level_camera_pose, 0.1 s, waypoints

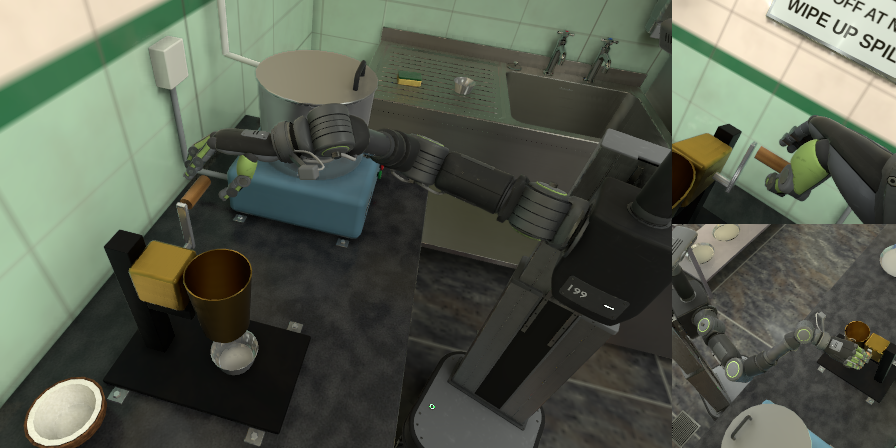R -166 437 539, -53 83 -19, -84 -50 20, 46, tips 16 20 113, 25 81 114, 6 83 114, -11 80 111, -28 82 98. Camera 781, 6 69 72, 100 -9 0
R459609385447583481416450520046t500500500i500500500m500500500r500500500l500500500

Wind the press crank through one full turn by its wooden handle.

R454617387446582481416449521041t501503500i500498500m500497500r500499500l500498500
